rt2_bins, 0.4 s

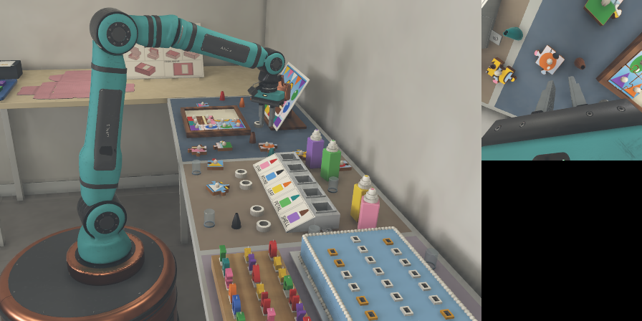R 675 80 90, -1 0 -100, -64 77 1, 27. Base. Camera -8 -1494 710, 32 85 -41, 94 -34 2

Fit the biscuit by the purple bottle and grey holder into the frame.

0 158 73 126 128 128 184 192 128 128 128
